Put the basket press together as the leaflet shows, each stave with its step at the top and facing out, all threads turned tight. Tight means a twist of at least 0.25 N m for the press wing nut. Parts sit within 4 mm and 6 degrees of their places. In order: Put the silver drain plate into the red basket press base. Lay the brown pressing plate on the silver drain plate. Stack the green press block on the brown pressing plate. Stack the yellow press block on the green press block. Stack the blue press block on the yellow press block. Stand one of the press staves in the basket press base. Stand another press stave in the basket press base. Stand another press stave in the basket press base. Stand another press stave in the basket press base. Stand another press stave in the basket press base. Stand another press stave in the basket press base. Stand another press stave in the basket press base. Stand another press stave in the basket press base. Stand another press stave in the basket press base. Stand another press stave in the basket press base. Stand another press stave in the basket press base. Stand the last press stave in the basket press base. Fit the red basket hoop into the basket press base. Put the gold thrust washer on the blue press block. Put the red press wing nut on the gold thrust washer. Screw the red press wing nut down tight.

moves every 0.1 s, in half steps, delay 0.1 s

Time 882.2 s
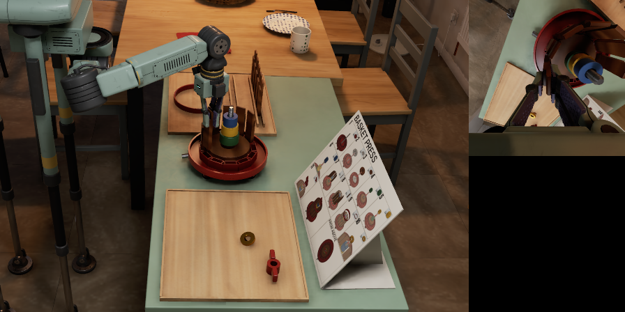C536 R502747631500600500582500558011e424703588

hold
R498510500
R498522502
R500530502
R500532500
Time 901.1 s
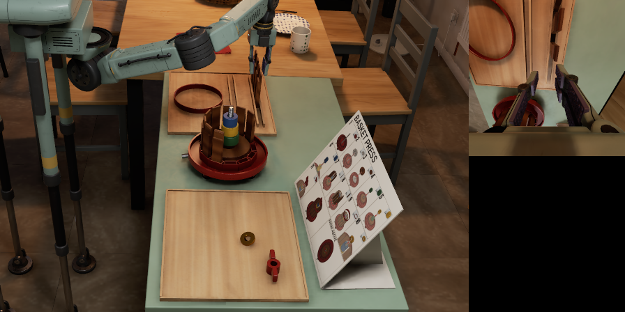C536 R540750722499600500599501511031e490699647

R512510534500510498500
R506504515
hold
hold
hold
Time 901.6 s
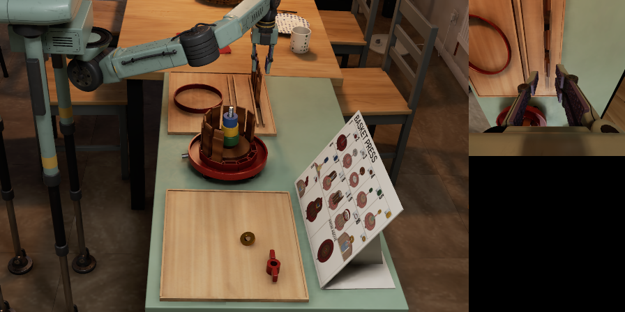C536 R542752726500600500600500507031e492700651

hold
R500510500
R500520500
R502532498
R502540498
R500546500
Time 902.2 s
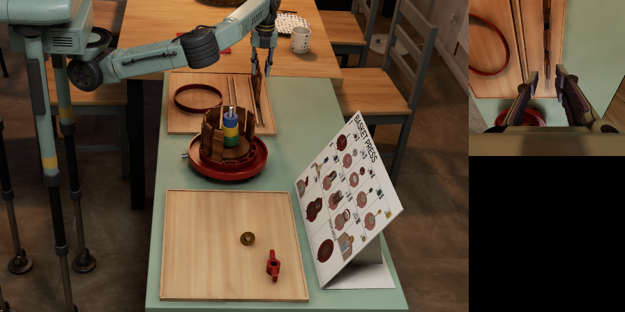C536 R542757726500600500600500507031e493702650

R500544500
R500534500
R500524500500500500469
R500512500
R500506500
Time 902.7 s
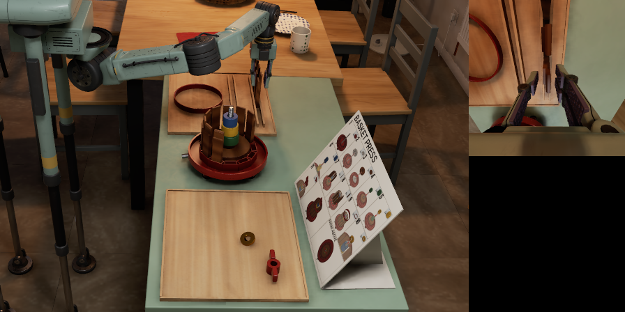C536 R542766726500600500600500507027e494706650

hold
hold
hold
R500486500
R500470500
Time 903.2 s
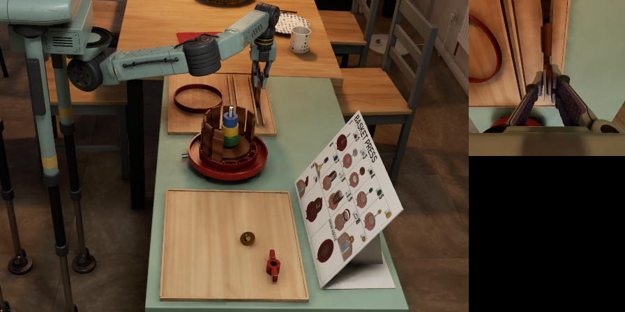C536 R542767726500600500600500507011e494706650

R498448498
R499434490500496500500
R504440466500488500500
R508454439500478500500
R512466411500468500500
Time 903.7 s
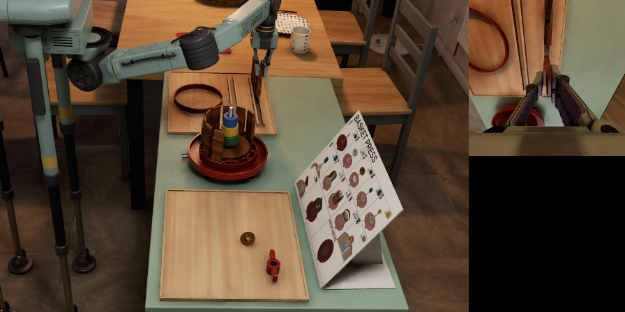C536 R542752721501600500599499513011e490700645

R515472391500460502500
R514478377500456502500
R515486375500456500500
R515492371498454500500
R513498371498452500500
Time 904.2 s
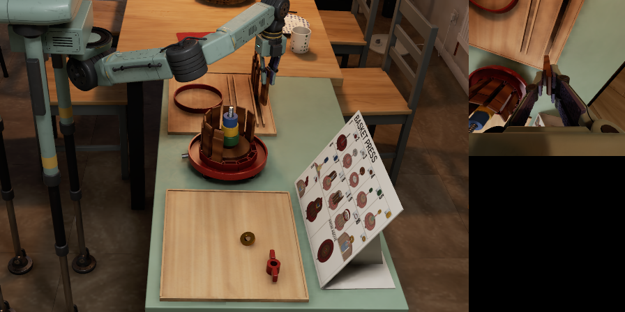C536 R546746694501600501589499546011e483701629

R513500373498452500500
R513502373498454500500
R515500373498452500500
R513500375498454500500
R507500374498454500500
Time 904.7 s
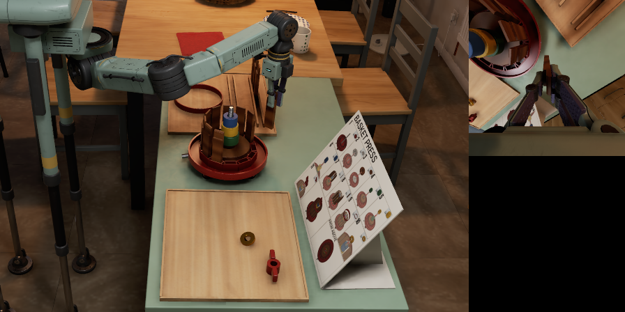C536 R550746655501600501556499583011e471707611

R498500377498452500500
R477500382498452500500
R457500387498452500500
R439500415500458500500
R429502440500464502500
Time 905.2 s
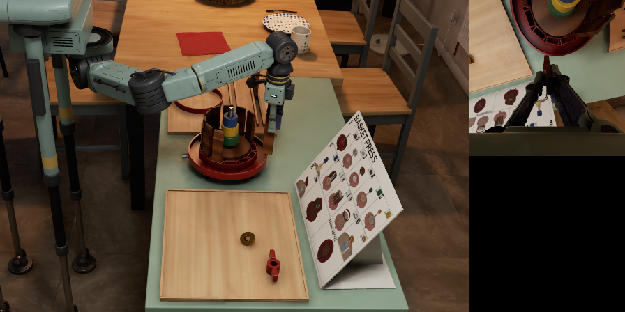C536 R543746623501600500516500599011e457710598

R430502477500472502500e434494465
R435502505500480502500e438472478
R440502524500486502500e450474485
R445504531500490502500
R458504527500492502500
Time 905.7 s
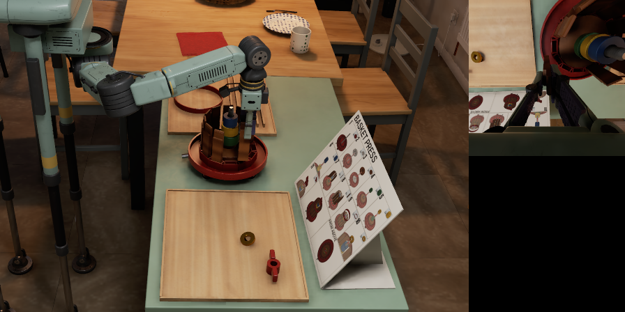C536 R525747621501600500494500600011e441707591

R471502518502494500500
R485500510
hold
hold
hold
